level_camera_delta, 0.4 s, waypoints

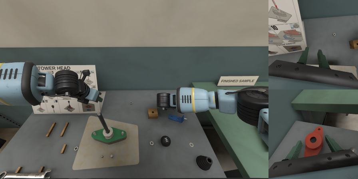R 289 536 397, 68 63 39, 50 0 -87, 80. L -197 421 340, 15 90 40, 94 -1 -34, 31. Base. Head 0 46. Camera 1335, 0 72 70, 100 0 0

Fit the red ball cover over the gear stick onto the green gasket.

R506510503500500500500 L500500500
